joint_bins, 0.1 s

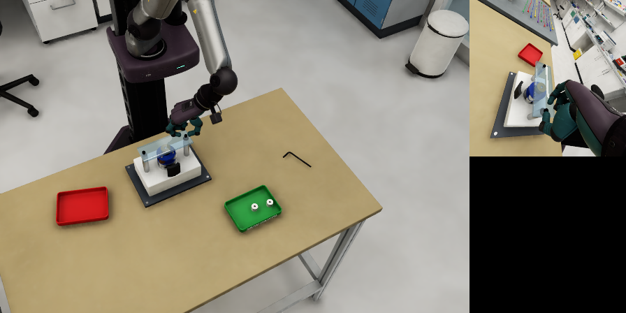R joints -33 33 -32 93 -18 74 121, 503 -31 156, 1 -1 -100, -33 -94 0, 8, tips 18 30 106, 18 64 108, 7 44 74, -10 40 66, -21 39 60. Torso joints 671. Base. Camera 1347 -325 1255, -52 29 -80, 43 90 5

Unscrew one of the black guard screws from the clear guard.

136 138 124 114 149 149 152 22 128 128 128 128 128 128 128 128 128 128 128 128 128 128 128 128 128 128 128
